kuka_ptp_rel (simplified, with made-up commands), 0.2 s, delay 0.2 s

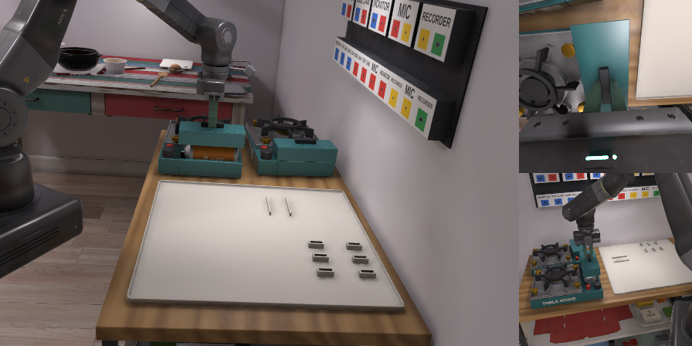R joints 15 41 80 0 59 44, 556 -201 146, 0 0 -100, -86 -52 0, 13. Torso joints 439. Base. Camera -517 -817 532, 85 37 -39, 43 -90 10

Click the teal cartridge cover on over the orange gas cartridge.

PTP_REL {A1 -0.21, A2 1.61, A3 0.36, A4 -0.39, A5 -1.55, A6 0.45}
GRIP(0.0)
